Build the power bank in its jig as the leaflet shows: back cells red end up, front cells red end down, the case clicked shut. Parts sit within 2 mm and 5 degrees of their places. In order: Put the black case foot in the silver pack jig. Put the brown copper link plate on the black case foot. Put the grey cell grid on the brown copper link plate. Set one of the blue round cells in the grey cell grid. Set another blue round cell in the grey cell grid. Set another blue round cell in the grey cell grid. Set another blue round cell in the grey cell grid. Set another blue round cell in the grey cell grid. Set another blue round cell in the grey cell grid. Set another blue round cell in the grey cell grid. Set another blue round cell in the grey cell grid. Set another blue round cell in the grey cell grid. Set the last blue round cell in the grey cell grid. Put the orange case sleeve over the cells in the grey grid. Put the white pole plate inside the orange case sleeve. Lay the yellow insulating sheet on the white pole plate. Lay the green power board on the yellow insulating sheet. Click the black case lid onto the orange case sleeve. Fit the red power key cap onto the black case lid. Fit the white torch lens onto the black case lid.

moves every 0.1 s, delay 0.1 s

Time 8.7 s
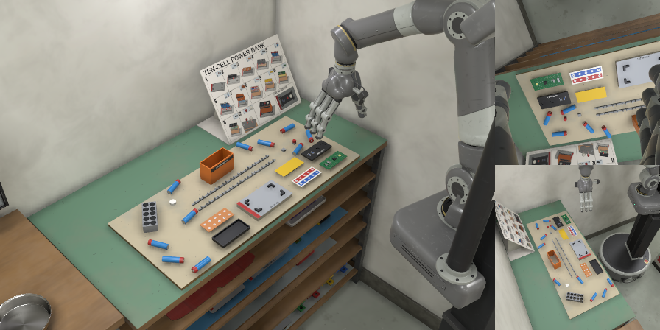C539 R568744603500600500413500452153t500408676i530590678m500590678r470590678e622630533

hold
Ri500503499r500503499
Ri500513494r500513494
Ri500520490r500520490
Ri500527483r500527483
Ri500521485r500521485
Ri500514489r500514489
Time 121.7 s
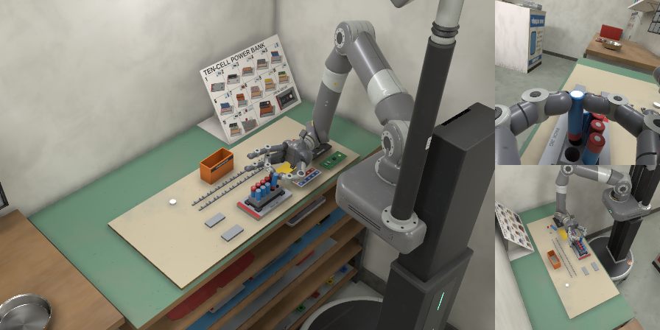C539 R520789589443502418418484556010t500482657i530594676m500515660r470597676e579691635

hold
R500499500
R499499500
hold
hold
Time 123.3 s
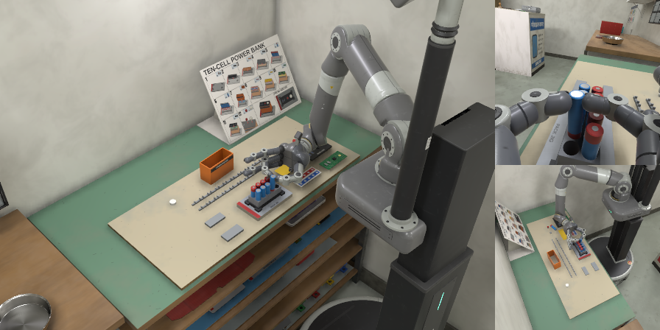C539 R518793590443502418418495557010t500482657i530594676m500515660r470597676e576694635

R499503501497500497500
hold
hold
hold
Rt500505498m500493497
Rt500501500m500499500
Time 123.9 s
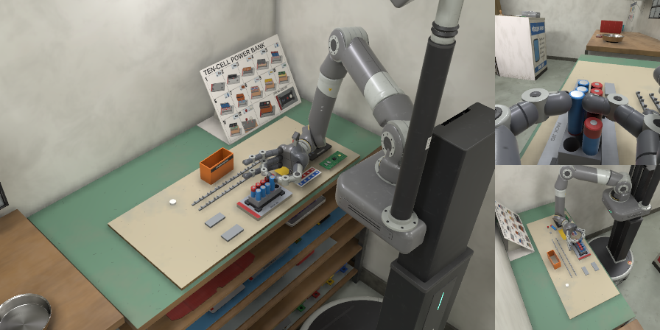C539 R518794591443501418418500557010t500482657i530594676m500515660r470597676e575697635

Rt500498500m500501500
Rt500497500m500503500
Rt500496500m500504500
Ri500504498m500504500r500503498
Rt500499500i500517491r500515491
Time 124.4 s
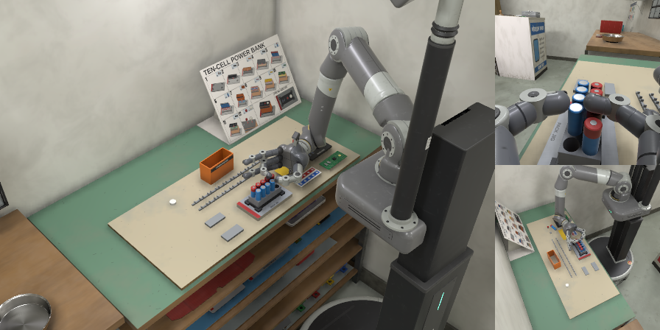C539 R518794591443501418418500557015t500479658i530594676m500517660r470597676e575697635

Ri500520489r500520487
R500496500500500499500i500516490
R500489501502500498500i500513491r500513490
R502486505505499491500t500492500i500511492m500508500r500509493
R504487512506498480500t500484502i500508494m500516503r500507495e479454473
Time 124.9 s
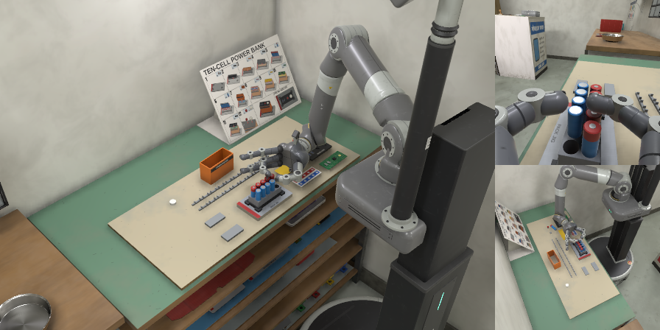C539 R518792591443503418418500557019t500478658i530616664m500520660r470617663e575693634

R507490520507499471500t500482509i500504497m500523515r500504497
R510493528508501465500t500480517m500520517
R513495535509503462500t500486515m500513512
R514497539509505462500i500502498
R515500540510507463500i500502498e473479465
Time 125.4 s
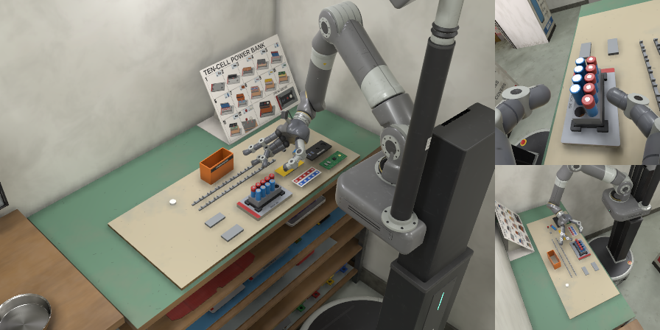C539 R523788604456543421429536560069t500454672i530623659m500547677r470624657e563669616

R515502541512509463500e471487467
R515503542513511464500t500500499e472494469
R516505543514513465500i500503497e471502472
R516508543516514466500e468508474
R516509542517515467500e466515476
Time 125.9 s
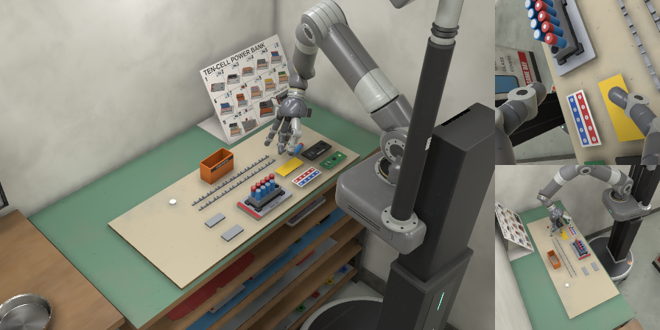C539 R532789627485579441477555580074t500451676i530622659m500548678r470625657e548664599

R515511541519517469500e464522476
R515513541521517470500e462530476
R514515538521517472500e463537478
R512518532521516476500e465541479
R510519524517513483500
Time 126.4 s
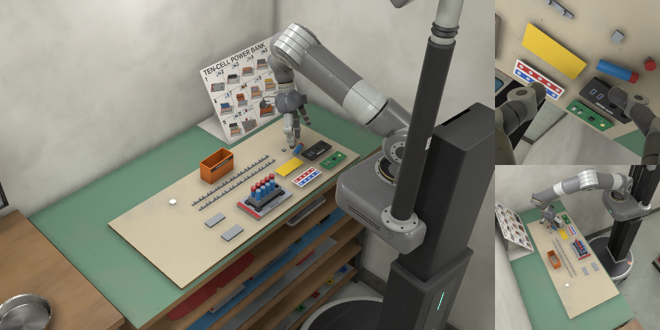C539 R540795650521593471530522593074t500450676i530622659m500548678r470625657e530677587

R506518516510509491500
R505514509504505496500
R503507504
hold
hold
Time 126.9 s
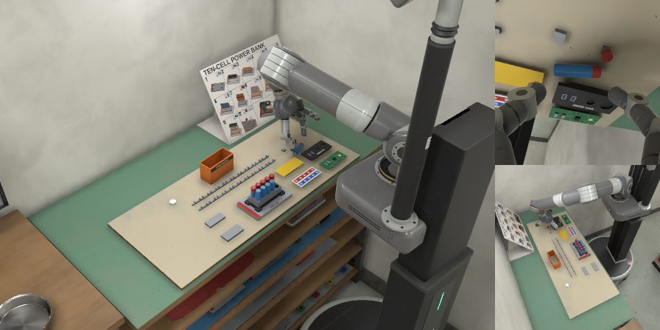C539 R544803659533593482547500588074t500450676i530622659m500548678r470625657e523689585

hold
R500507501500501500500
R500512500
R500514500
R500513500
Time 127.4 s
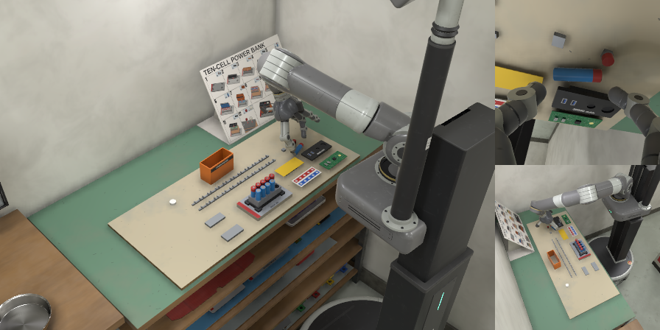C539 R544805658533593482547500588074t500450676i530622659m500548678r470625657e522691586

R500511500
R500508500
R500505500
R500503500t500503496i500502498m500496496
R500502500t500503500m500496500r500499501
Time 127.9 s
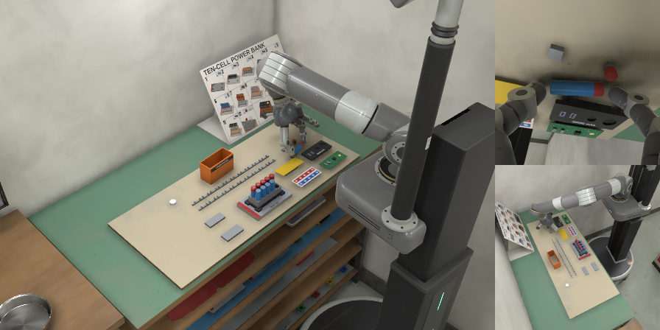C539 R543811658533593482547500588074t500450676i530622659m500548678r470625657e522694587

R500502500t500504495m500496495r500500499
R500502500t500502500m500498500r500499500
R500503500t500504500i500501499m500494499r500496503
R501503500t500503494i500503497m500496493r500501499
R501504500t500503493m500500497r500502499
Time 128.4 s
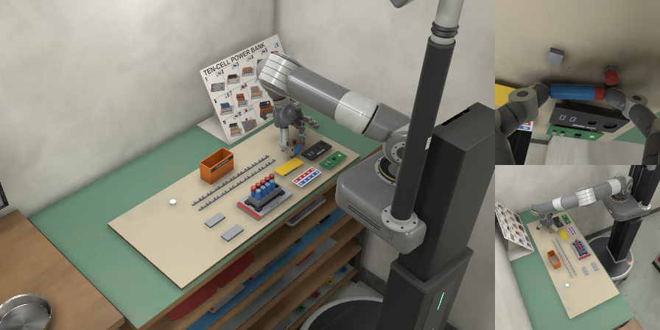C539 R543812658533593482547500588064t500455673i530621660m500542675r470623658e522695587

Rt500501500m500501501r500502499
Rt500503503i500501499m500494503r500496504
Rt500506503i500497502m500489501r500493506
Rt500507501i500494505m500488499r500491507
Rt500509498i500494505m500488496r500492506
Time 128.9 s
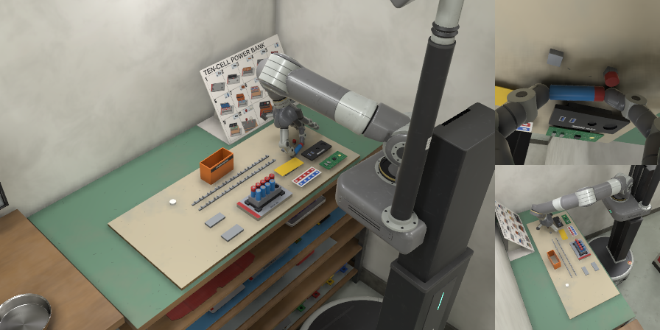C539 R543812658533593482547500588061t500456672i530618663m500540674r470621660e522695588

Ri500495503r500492506
R500501499501500500500i500495503r500492505
R499494500502500501500i500494504r500492505
R496486501503500504500i500492505r500492505
R482483506506502510500t500508498i500492505r500492505e503479490
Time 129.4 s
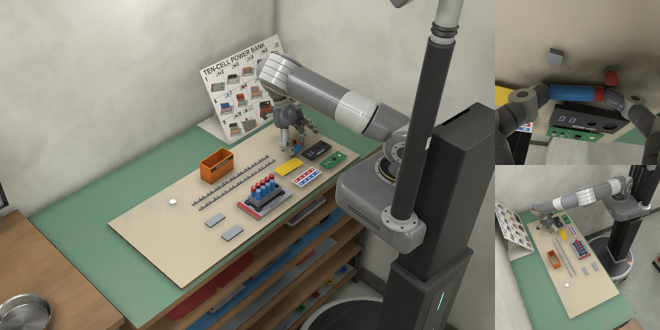C539 R543812659532593483547500588060t500456671i530611668m500540673r470608670e522694587

R469487511510504515500
R462499513511504517500i500495503r500496502
R463509512510504517500
R474515509507503512500
R486516505504502506500r500498501
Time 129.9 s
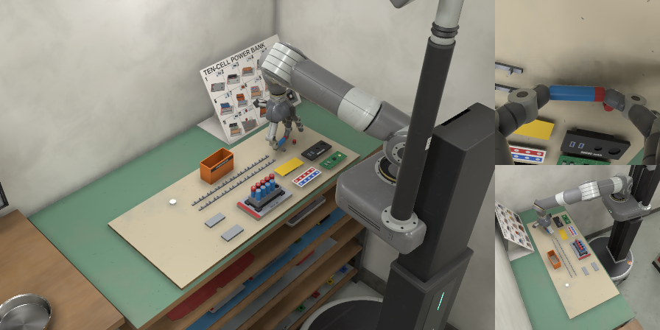C539 R527809664506600497553499585060t500457671i530602674m500540673r470599675e524685584

R494511502502501503500
hold
hold
R500501500t500506499m500491498r500499500
R500499500t500502500m500497500
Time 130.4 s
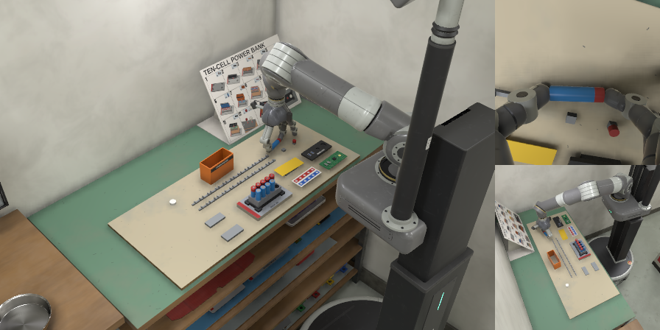C539 R523813665500600501554499584060t500457671i530601674m500540672r470598675e524686585

R500497500t500499501m500501501r500501500
R500494500t500498504m500502504
R500490500500499500500t500497505m500502505
R500488500500496500500
R500491499501489501500t500498503i500510494m500501502r500510494
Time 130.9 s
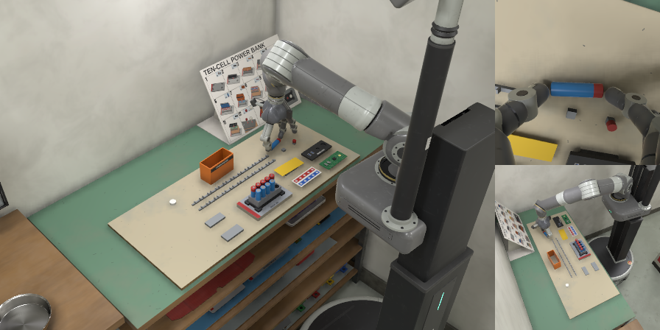C539 R523809665500600501553499585067t500453675i530601674m500544677r470599675e524684584

R499494498501481501500t500502494i500524483m500498493r500526481e506488500
R499496497501473501500t500508488m500491482e508487502
R497497497502468502500t500511483m500491484e511484505
R497498496502466502500t500510487m500491490
R497499495502465501500t500507492m500490497r500502499
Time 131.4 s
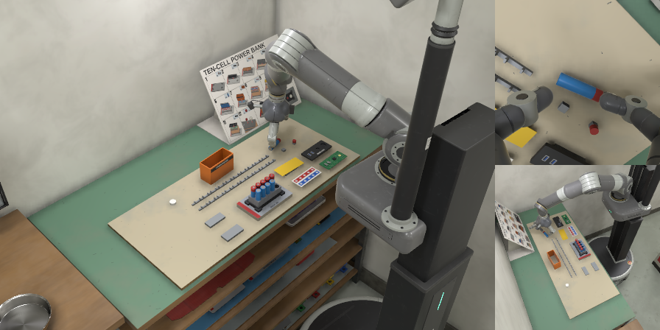C539 R522807664496600503509497600049t500462663i530624658m500534662r470623657e529677585

R496499495503465501500m500489499
R497500495503466501500t500503499m500495500
R497500495504467501500t500503501m500495500
R496501495504467500500t500505502m500496500
R497502495504468500500t500506501e511492506
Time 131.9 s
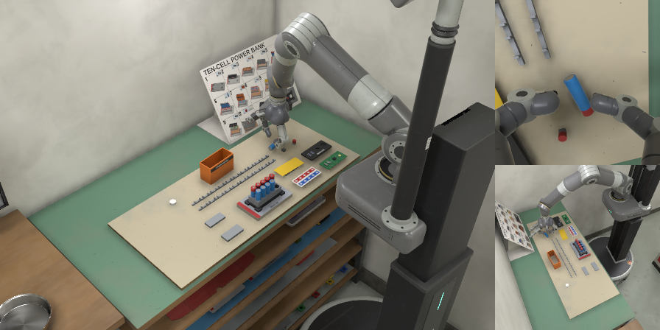C539 R520807661492600506446491583031t500469657i530624657m500523660r470625657e537668589

R497503496503471500500t500505500
R498503497502479500500t500504500
R499504499502488500500t500501500
R499503499501494501500t500501499i500499500m500497499r500499501
Rt500502500i500500499m500501500r500500499
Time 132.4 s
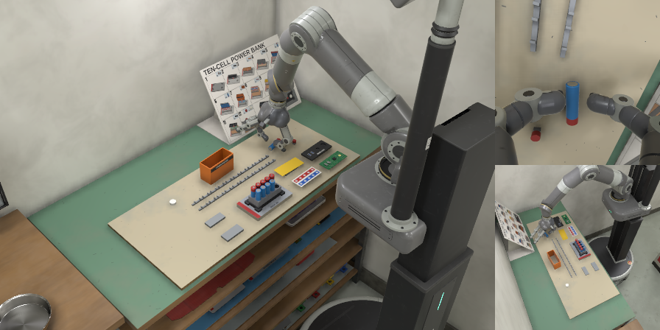C539 R518808660490599507417487554022t500475658i530624657m500520660r470625657e542665592

Rt500502499i500499500m500497499r500499500
Rt500502500i500502499m500501500r500501498
R500501500i500501500r500503497
R501506500500500499500r500503497
R503511501i500499501
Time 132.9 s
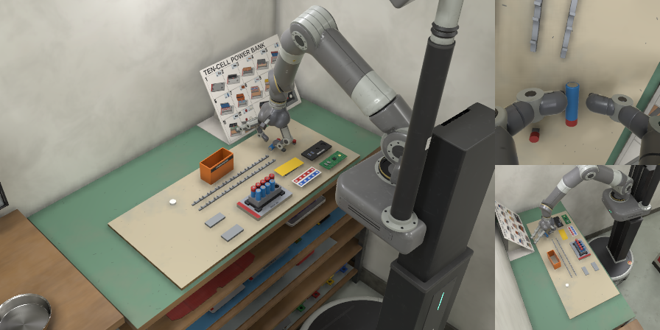C539 R519809660489599507417487554020t500477658i530625656m500520660r470620661e542665593

R502514501r500503497
R501513500r500506495
R500509500
R500506499t500504500m500496500
Rt500505500
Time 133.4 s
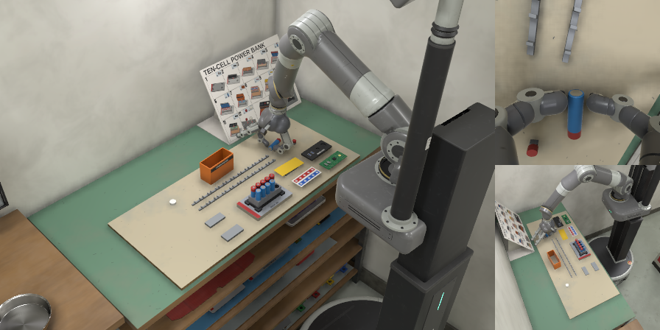C539 R519815660490599507416488554020t500477658i530625657m500520660r470623659e541669596

Rt500505500m500496500
Rt500499500m500499500
Rt500501498i500499501m500495497r500499501
Rt500505496i500495504m500489494r500495504
R500498500t500509495i500491507m500486492r500491507
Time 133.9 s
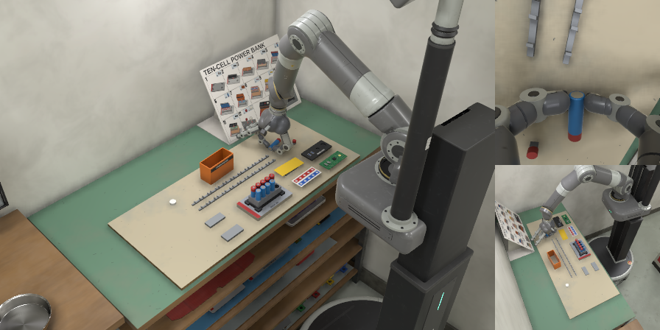C539 R519815660490599507417488554013t500480657i530624658m500516659r470624658e541669596

R500488499i500492506m500488494r500492506
R501475497498499501500t500509496i500492506m500487494r500492506
R502461489491498505500i500492505r500492505
R504454480484497510500t500509496i500492505m500486493r500492505e533471505
R506455469478496514500i500492505r500492505e539475511
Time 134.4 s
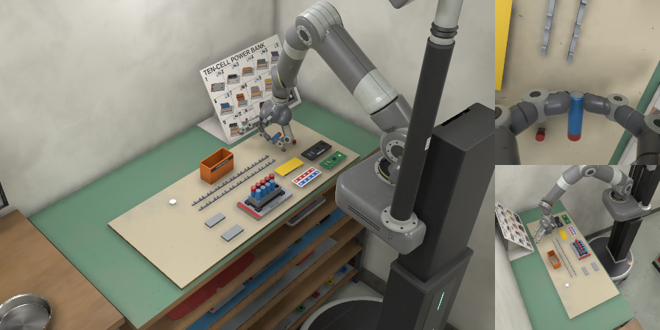C539 R519803656484599498416488553010t500482657i530610668m500515659r470610668e546662594

R507460459474496516500i500492505r500492505
R507467452471496517500i500492505r500492505
R507473448470496519500i500491504r500492504
R506480445469496520500
R506486442468496521500i500495502r500496502
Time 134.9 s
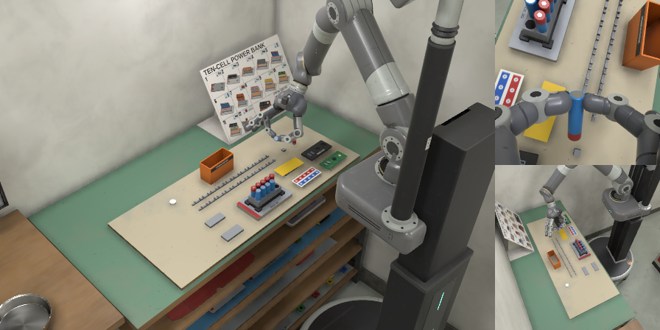C539 R523784630458577452416487552010t500482657i530598675m500515659r470598675e566653602

R505494441468496522500
R504501442468496522500e518545547
R502508451470497520500e514556548
R500515460474498518500e513565546
R499520471480499514500r500499500e510561536
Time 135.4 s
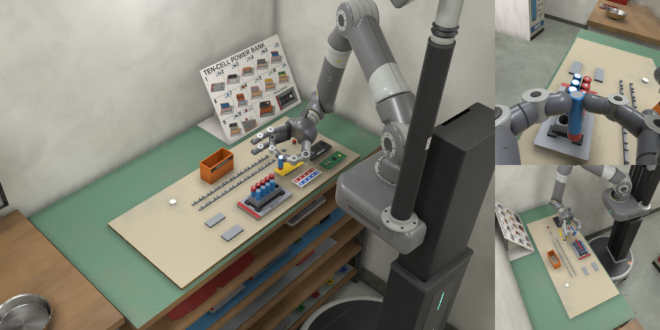C539 R525782600444522420417485554010t500482657i530595676m500515660r470596676e577670624

R498521482488500508500
R497515491494500504500
R498507497
hold
hold
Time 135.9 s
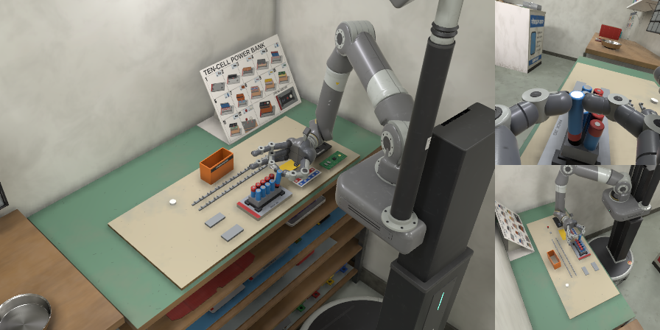C539 R524789593443502418419485556010t500482657i530595676m500515660r470595676e579691635

hold
R499502500501500499500
R498504500
R498504500
R499503500
R500502500
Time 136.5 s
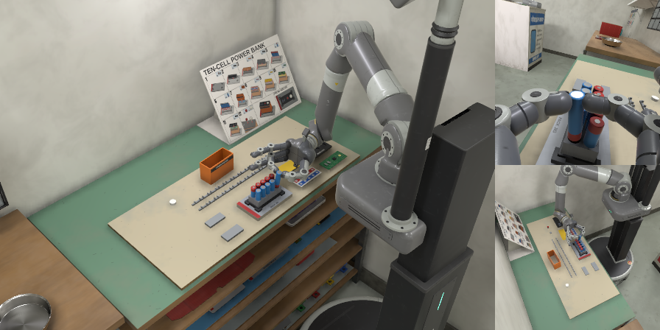C539 R523791593443503418418485556010t500482657i530595676m500515660r470595676e579692635

R500502500499500498500
R498503502496500496500
R497504503494500494500
R497505503493500494500
R497505502494500494500
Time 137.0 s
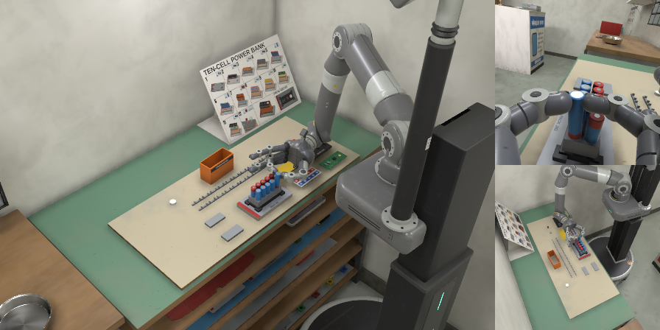C539 R522792594443502418418493556010t500482657i530595676m500515660r470595676e577694635

R498504502
hold
hold
hold
Rt500504498m500492496
Rt500501500m500499500
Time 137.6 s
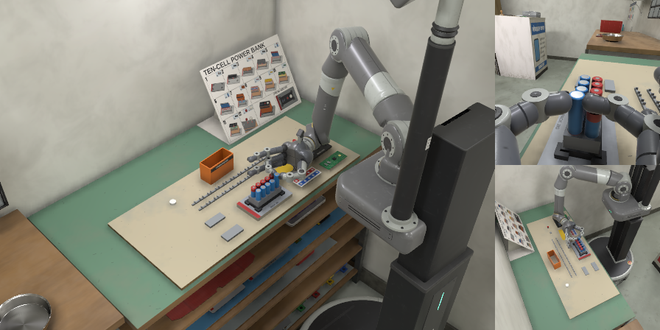C539 R522794595443501418418500557010t500482657i530595676m500515660r470595676e576697635

Rt500498500m500501500
Rt500497500m500503500
Rt500496500m500503500
Rt500497500i500507497m500504500r500507497
Ri500516491r500517491
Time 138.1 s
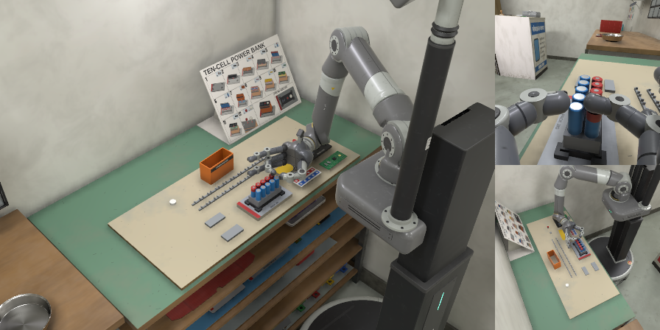C539 R522794595443501418418500557015t500479658i530595676m500517660r470595676e576697635

Ri500517491r500517490
R500495500501500499500i500516490r500516489
R499488500503500498500i500514490r500514489
R494484503508500494500t500492500i500511491m500508500r500511491
R487486508516500487500t500485502m500516502e474447467
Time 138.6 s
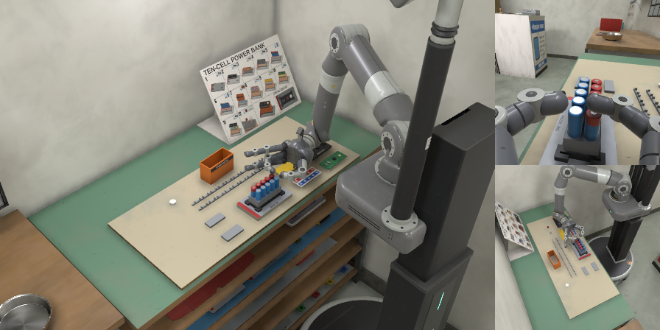C539 R521791595443504418418500557019t500478657i530617663m500520660r470617663e575693634

R479487512521500483500r500504497e468438454
R469488516525500480500e478439450
R462490521528500478500i500501499m500503500e489444451
R460493524528501478500e492454454
R459496523527502480500e489467459
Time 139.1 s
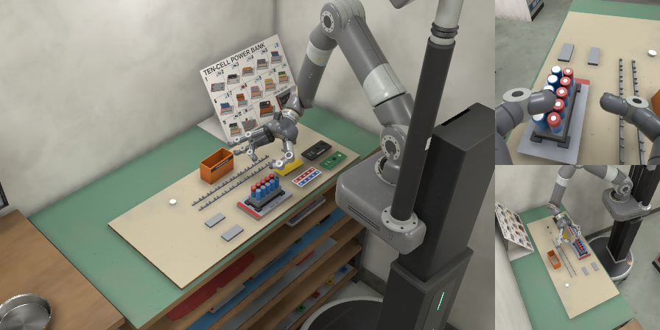C539 R508786603453552429418504558049t500464659i530624657m500535662r470625657e564663612

R458498522527502480500e485478463
R459499522527501481500e480488466
R460501522526501482500e473497469
R460504521526502482500e466505470
R460508520527502482500e459514470
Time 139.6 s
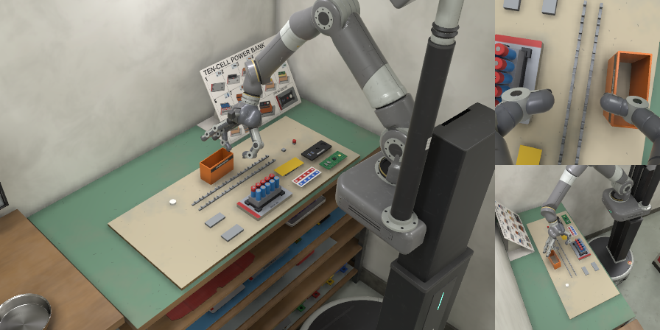C539 R487786616478591466422504562050t500463659i530624657m500535661r470625657e555653593

R464511518524502484500e459521473
R474512513516501490500e468521481
R487512508509500495500e480515489
R497508504
hold
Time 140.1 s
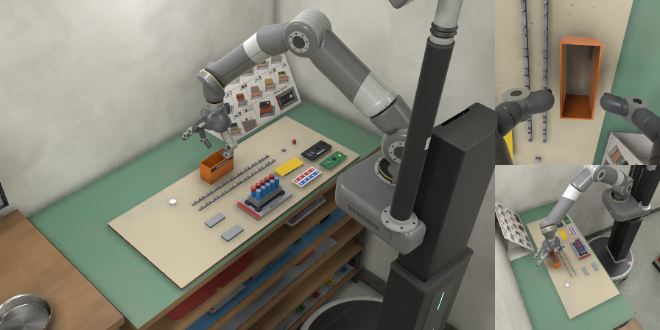C539 R471791624499600499424500566050t500463659i530624657m500535661r470625657e537662582

hold
hold
hold
R501507501
R501513502500501499500
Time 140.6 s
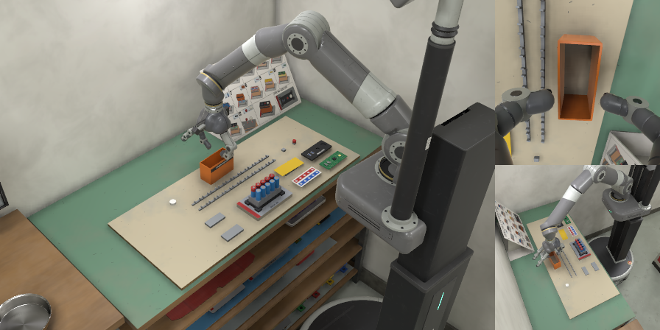C539 R471792625500600500424500565050t500463659i530624657m500535661r470625657e537663582

R500515502
R500513500
R501510499
R501506500t500504499m500496499
R500503501t500507499m500493499
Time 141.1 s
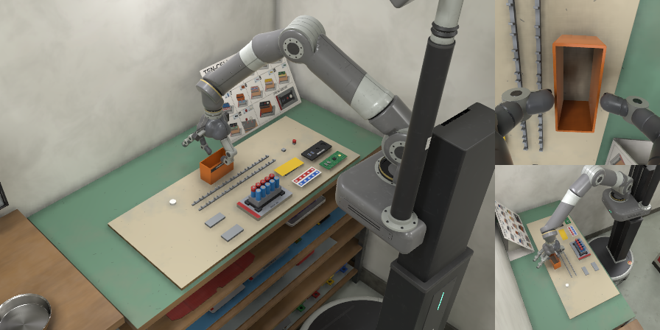C539 R471799625501600500425501566050t500463659i530624657m500535661r470625657e534667583

Rt500502499i500499501m500496499r500498501
Rt500502499i500495505m500497499r500494505
R500500500t500503498i500494505m500495497r500494505
R500499500i500493505
R500496500i500497502m500496498r500495504
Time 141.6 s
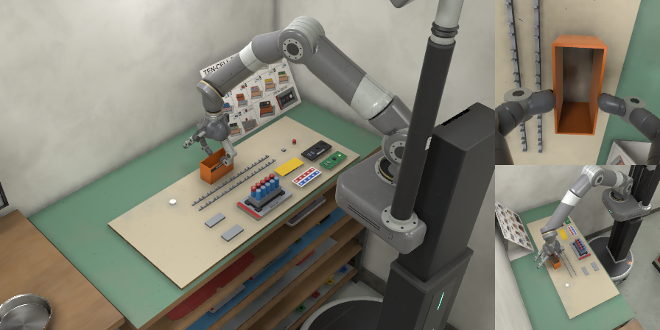C539 R471799625501600500425500566044t500465659i530622660m500532660r470620661e534667583

R501486499i500502498r500495504
R505474496t500504498i500504497m500495498r500494504
R516463486500501500500i500503497m500494498r500494504
R527458476500502500500t500505498i500502498r500494504
R536463468500502500500t500507498i500501499m500491497r500495503
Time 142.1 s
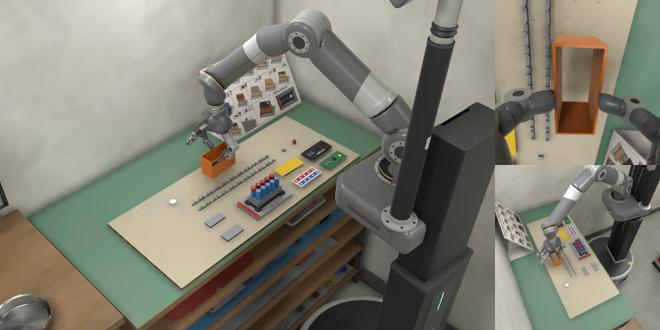C539 R474789622500600500425500566044t500465658i530614666m500532660r470612666e539659580

R542472463t500508498i500502498m500490497r500495503
R545480460500502499500i500502498m500489496r500495503
R547485459t500508497i500502498m500487496r500495503
R547491458499502499500t500509497i500503498m500486495r500495503
R544497461t500509496i500503498r500495503
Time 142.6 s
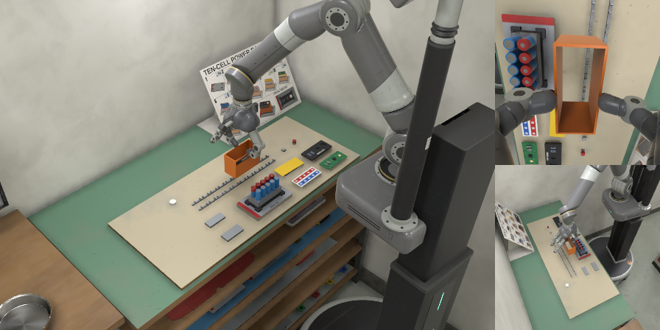C539 R497774603499600501427499569044t500466659i530607671m500532660r470605671e560638566

R534504470t500510496i500503498m500485494r500495503
R522508481i500501499m500484494r500495503
R510507491499501499500
Ri500501499r500497501
hold
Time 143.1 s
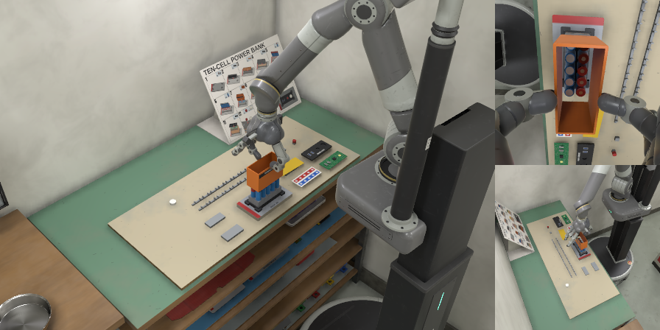C539 R512776589499600500429499570044t500466659i530606672m500532661r470598675e570632560

R500499500500500499500
Ri500504497r500499500
hold
R501501500
R501506499501500501500
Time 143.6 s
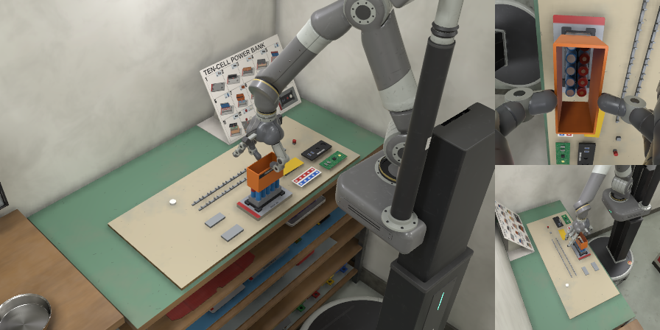C539 R512776589500600500429500570044t500466659i530603674m500532661r470595676e570632560

R502511498503499502500
R502515497503499502500
R501516497503500502500
R501515497503500502500
R501513497503500501500
